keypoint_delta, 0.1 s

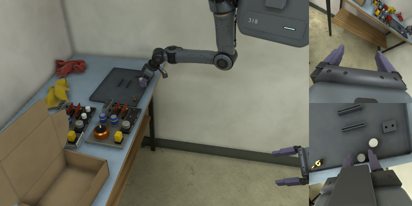R -95 890 1395, -44 88 15, 32 0 95, 46. L 395 768 638, -81 52 28, 15 -29 95, 94. Base. Camera 921, -2 60 80, 100 4 0

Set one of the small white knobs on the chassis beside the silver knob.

R500507500513500538487500462 B500500500
